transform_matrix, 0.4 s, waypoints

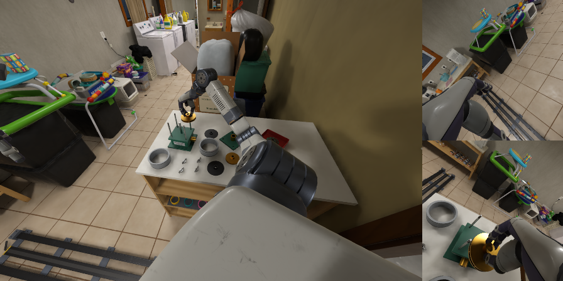R 517 -531 230, -1 0 -100, 98 20 -1, 14, tips 15 31 124, 25 61 125, 5 58 125, -10 43 56, -22 42 51. L 625 -6 405, 0 0 -100, -100 0 0, 96, tips 15 12 123, 21 -106 124, 4 -106 125, -13 -107 122, -28 -104 102. Base. Head -58 46. Camera 92 -69 660, 37 -59 -72, -85 -52 0
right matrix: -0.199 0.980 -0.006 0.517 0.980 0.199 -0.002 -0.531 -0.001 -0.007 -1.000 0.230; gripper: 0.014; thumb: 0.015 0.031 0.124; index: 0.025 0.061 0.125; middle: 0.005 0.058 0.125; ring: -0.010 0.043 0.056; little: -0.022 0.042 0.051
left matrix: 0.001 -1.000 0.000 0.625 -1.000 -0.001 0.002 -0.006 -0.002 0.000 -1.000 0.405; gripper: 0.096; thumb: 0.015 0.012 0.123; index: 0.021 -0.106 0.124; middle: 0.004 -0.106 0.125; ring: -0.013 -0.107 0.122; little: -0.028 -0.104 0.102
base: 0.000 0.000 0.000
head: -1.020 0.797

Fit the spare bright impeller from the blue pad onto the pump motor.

right matrix: -0.322 0.947 0.004 0.578 0.947 0.322 -0.002 -0.520 -0.004 0.003 -1.000 0.212; gripper: 0.000; thumb: 0.018 0.052 0.117; index: 0.022 0.049 0.121; middle: 0.006 0.050 0.121; ring: -0.011 0.042 0.056; little: -0.021 0.041 0.051
left matrix: 0.001 -1.000 -0.001 0.625 -1.000 -0.001 0.000 -0.005 0.000 0.001 -1.000 0.404
